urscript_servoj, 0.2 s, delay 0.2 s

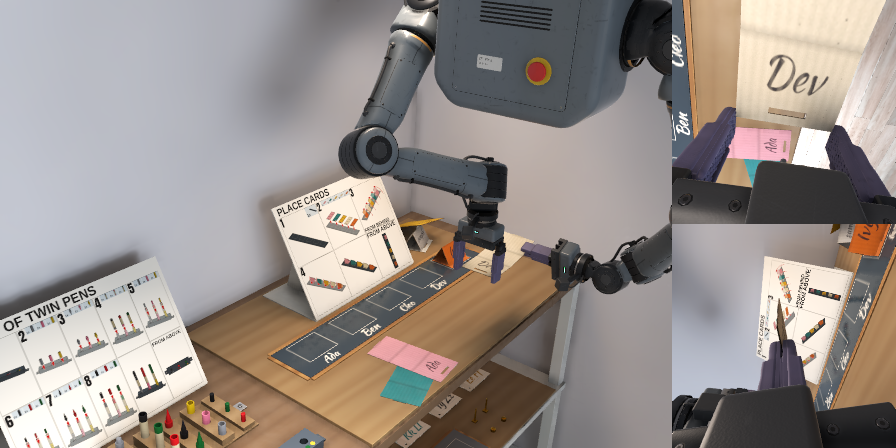R joints 9 18 -58 59 -43 43 59, 256 73 202, 0 100 0, 33 0 -95, 0. L joints -47 0 -34 118 61 -62 -34, 93 118 194, 0 0 -100, -1 -100 0, 89. Torso joints 786. Base. Camera -1274 -601 1004, 70 58 -42, 65 -76 1
servoj([0.1652, 0.3058, -1.0095, 1.0249, -0.7562, 0.7432, 1.0231]) # right
rq_move(254) # right
servoj([-0.8238, -0.0022, -0.5931, 2.0576, 1.0730, -1.0869, -0.5991]) # left
rq_move(14) # left
set_torso([0.786])
set_base([0.000, 0.000, 0.0000])

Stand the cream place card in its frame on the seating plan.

servoj([0.1438, 0.4446, -1.1394, 1.2966, -0.5041, 0.6867, 0.4158]) # right
rq_move(255) # right
servoj([-0.8235, -0.0022, -0.5936, 2.0570, 1.0743, -1.0869, -0.5997]) # left
rq_move(32) # left
